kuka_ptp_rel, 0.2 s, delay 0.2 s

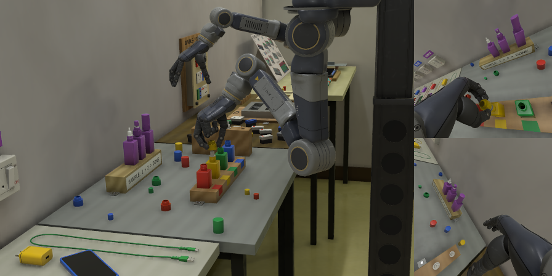R joints 58 77 -76 96 74 -68 6, 541 -220 244, 0 0 -100, 88 48 0, 96, tips 15 -12 123, 21 106 124, 4 106 125, -13 107 122, -28 104 102. L joints -4 2 -32 125 -31 -105 46, 368 119 130, 0 0 -100, -91 -42 0, 19, tips 15 -30 124, 24 -64 125, 6 -64 125, -10 -42 56, -22 -42 51. Torso joints 601. Base. Camera -116 1641 576, 30 -92 -26, -95 -30 -4

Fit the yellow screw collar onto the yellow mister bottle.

L: PTP_REL {A1 0.16, A2 -1.44, A3 0.30, A4 -0.93, A5 -0.29, A6 2.23, A7 0.50}
L: GRIP(3.9)
